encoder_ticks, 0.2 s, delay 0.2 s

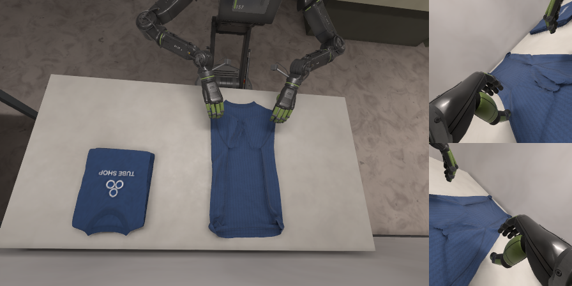R joints 64 49 -69 109 35 -52 49, 570 -144 932, 33 12 -94, 88 32 35, 50, tips 15 15 124, 21 80 125, 4 80 125, -13 80 122, -28 82 110. L joints 56 42 -58 107 33 -57 41, 576 124 925, 32 -11 -94, -88 33 -34, 50, tips 15 -14 124, 21 -79 125, 4 -79 125, -13 -80 122, -28 -82 109. Torso joints 385. Base. Camera 986 -235 1740, -31 9 -95, 0 100 10
2771,2604,1267,3290,2443,1457,2600,50,15,15,124,21,80,125,4,80,125,-13,80,122,-28,82,110,2683,2526,1385,3263,2428,1395,2513,50,15,-14,124,21,-79,125,4,-79,125,-13,-80,122,-28,-82,109,385,0,0,2048

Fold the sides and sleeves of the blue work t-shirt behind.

2771,2606,1268,3294,2442,1455,2602,50,15,15,124,21,80,126,4,80,125,-13,80,122,-27,82,110,2683,2528,1386,3267,2428,1393,2514,50,15,-14,125,21,-79,125,4,-79,125,-12,-80,122,-28,-82,109,385,-1,0,2048
